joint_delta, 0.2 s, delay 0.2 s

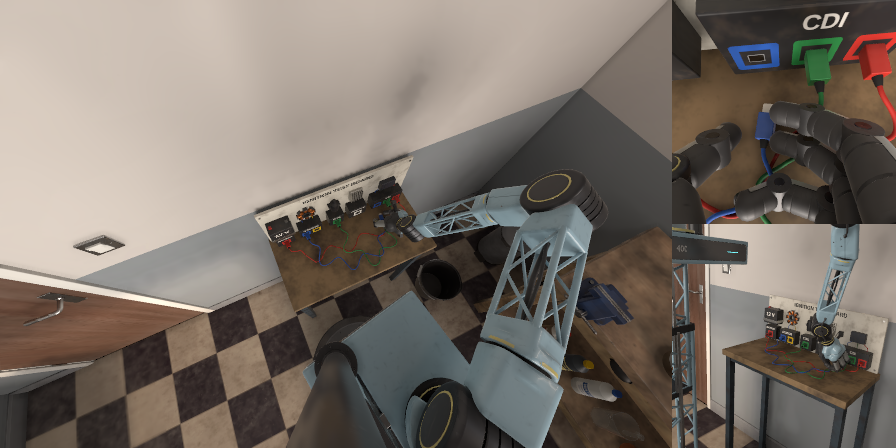R joints -21 84 29 103 2 -27 35, 470 548 23, 16 54 -82, 95 -31 -2, 28, tips 0 -55 176, 30 -4 166, 0 -4 167, -30 -25 125. Torso joints 854. Base. Head 56 66. Camera -27 253 1132, 23 34 -91, 83 -56 0

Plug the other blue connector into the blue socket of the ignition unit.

R499500499499501503500499t500500500i500499498m500499501r500500500
